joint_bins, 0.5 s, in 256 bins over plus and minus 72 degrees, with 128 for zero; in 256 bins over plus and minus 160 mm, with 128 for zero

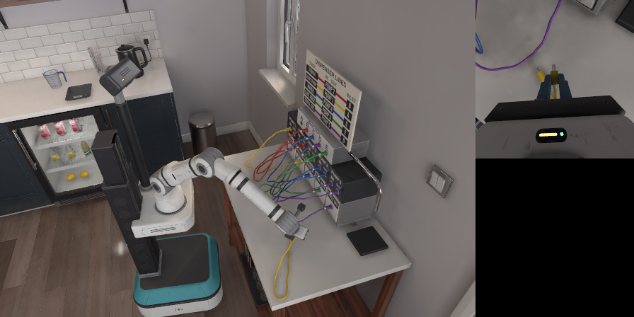R joints 42 46 71 35 67 -106, 629 -354 838, 34 40 -85, 75 -66 0, 15. Torso joints 347. Base. Camera 334 -1244 1997, 6 78 -63, 99 -12 -6

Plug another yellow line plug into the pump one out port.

132 111 127 132 136 148 0 128 128 128 128
